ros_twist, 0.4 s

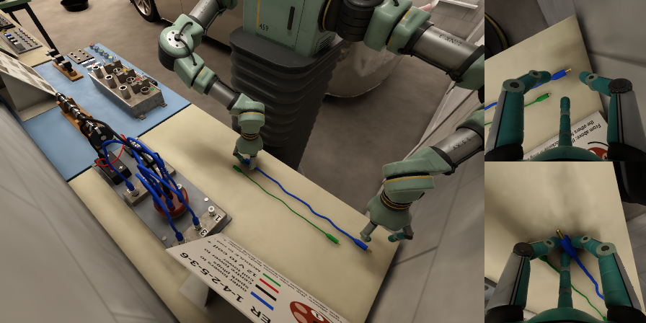R 331 104 835, 0 0 -100, -48 88 0, 22, tips 0 -19 147, 17 10 147, -16 9 147. L 326 568 919, -2 23 -97, -11 97 23, 51, tips 0 34 146, 29 -17 147, -29 -17 147. Base. Camera 749 421 1535, -46 -38 -80, -66 75 2

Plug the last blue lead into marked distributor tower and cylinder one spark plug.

right_twist: {linear: {x: 0.000, y: 0.000, z: 0.000}, angular: {x: 0.00, y: 0.00, z: 0.00}}
right_gripper: {position: 0.000}
right_thumb: {thumb_x: 0.000, thumb_y: 0.045, thumb_z: -0.027}
right_index: {index_x: -0.058, index_y: -0.032, index_z: -0.045}
right_middle: {middle_x: 0.052, middle_y: -0.026, middle_z: -0.036}
left_twist: {linear: {x: 0.000, y: 0.000, z: 0.000}, angular: {x: 0.00, y: 0.00, z: 0.00}}
left_gripper: {position: 0.052}
left_thumb: {thumb_x: 0.000, thumb_y: 0.000, thumb_z: 0.000}
left_index: {index_x: 0.000, index_y: 0.000, index_z: 0.000}
left_middle: {middle_x: 0.000, middle_y: 0.000, middle_z: 0.000}
cmd_vel: {linear: {x: 0.000, y: 0.000}, angular: {z: 0.000}}
